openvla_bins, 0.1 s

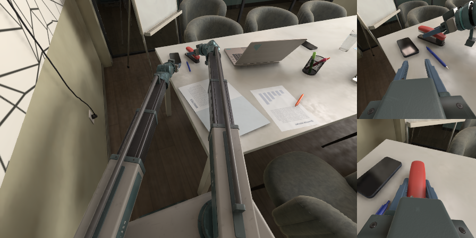R 90 -465 1142, -45 -22 86, 85 -40 34, 35. L -18 -336 995, 21 -44 88, 97 18 -14, 40. Camera 1365, 0 -64 -77

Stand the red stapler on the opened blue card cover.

128 127 127 128 128 128 0 128 127 127 128 128 128 127
